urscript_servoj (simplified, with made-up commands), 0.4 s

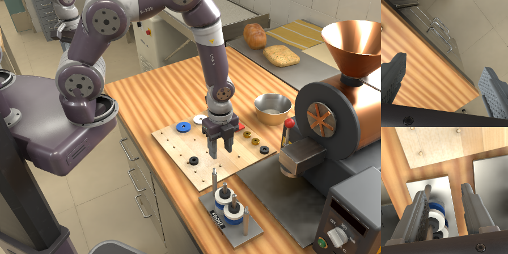R joints 54 34 30 106 -3 11 74, 251 -457 156, -1 0 -100, 82 -58 -1, 43. L joints -18 5 22 121 0 31 18, 335 100 316, 0 0 -100, 0 100 0, 94. Torso joints 931. Base. Camera -425 -744 847, 68 38 -63, 44 -89 -7
right: servoj([0.9472, 0.5896, 0.5277, 1.8429, -0.0447, 0.1868, 1.2843])
right: rq_move(138)
left: servoj([-0.3113, 0.0894, 0.3882, 2.1181, -0.0022, 0.5466, 0.3132])
left: rq_move(0)
set_torso([0.931])
set_base([0.000, 0.000, 0.0000])

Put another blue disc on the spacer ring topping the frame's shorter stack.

right: servoj([0.6731, 0.7431, 0.5190, 1.6946, -0.0071, 0.1894, 1.5217])
right: rq_move(59)
left: servoj([-0.3100, 0.0901, 0.3882, 2.1175, -0.0001, 0.5469, 0.3101])
set_base([0.000, 0.000, 0.0003])
